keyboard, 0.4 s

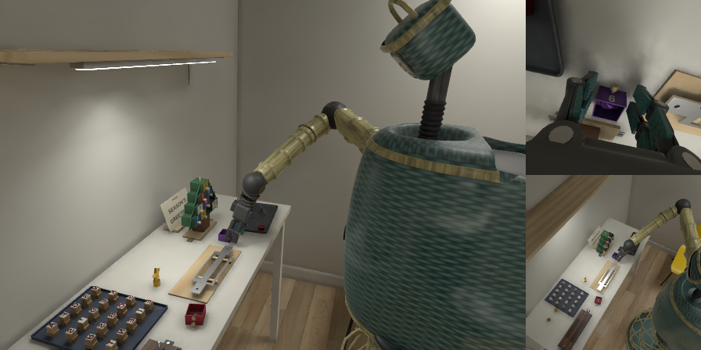R -85 689 1216, -30 95 10, -29 0 -96, 58. Base. Camera 722, 1 34 94, 100 -3 0

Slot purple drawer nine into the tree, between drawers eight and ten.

> d5 f4 s2
